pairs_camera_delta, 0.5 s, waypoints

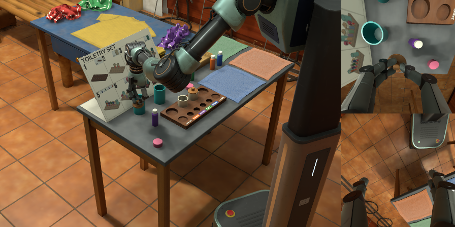R 724 -267 1886, -1 80 60, -93 22 -31, 126, tips 0 -75 146, 12 74 147, -12 74 147. L -135 -54 1721, -1 80 60, 74 41 -54, 5, tips 0 11 145, 12 -11 146, -12 -12 147. Base. Camera 1117, 1 -80 -60

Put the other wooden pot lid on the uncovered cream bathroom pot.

R: position x=+0 y=+0 z=+1 rotation rx=+0.0 ry=+0.0 rz=+0.0 | L: position x=+165 y=-62 z=+83 rotation rx=+0.0 ry=+0.0 rz=-0.1 grip=-5 thumb thumb_x=+0 thumb_y=-4 thumb_z=-2 index index_x=+0 index_y=+3 index_z=-1 middle middle_x=+0 middle_y=+4 middle_z=-1 | base forward=+0 left=+0 turn_left=+0.0
